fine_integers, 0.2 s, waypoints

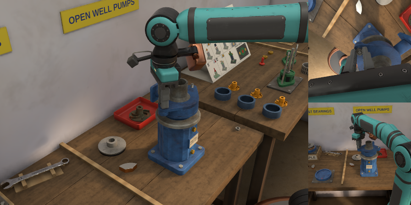R 553 23 997, 0 0 -100, 55 -84 0, 16. Camera 348 779 1480, 25 -81 -53, -96 -29 -1
55271,2326,99711,30109,8926,30,1599

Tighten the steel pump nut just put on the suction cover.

55350,2397,99721,31135,4106,12,0
